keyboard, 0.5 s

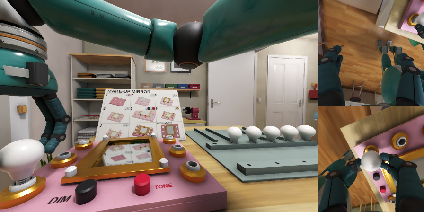R -214 74 163, -1 100 0, 19 0 98, 40, tips 0 -29 145, 12 28 147, -12 28 146. L -358 -42 14, 0 100 0, 94 0 34, 126, tips 0 75 145, 12 -74 147, -12 -74 147. Base. Head -20 2. Camera 176, 0 3 100, 100 0 0

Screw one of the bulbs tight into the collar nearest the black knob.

R> f1 e59 x15
